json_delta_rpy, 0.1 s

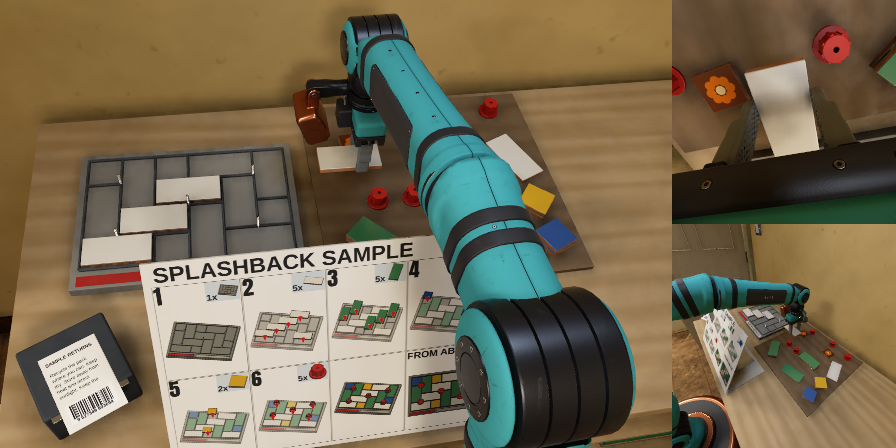R 787 -92 76, 0 0 -100, -98 17 0, 49. Base. Camera 111 231 884, 54 -24 -81, -32 -95 6

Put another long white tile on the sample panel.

{"arm": {"position": {"x": 1.5, "y": 3.1, "z": 4.1}, "grip": 0.37}}
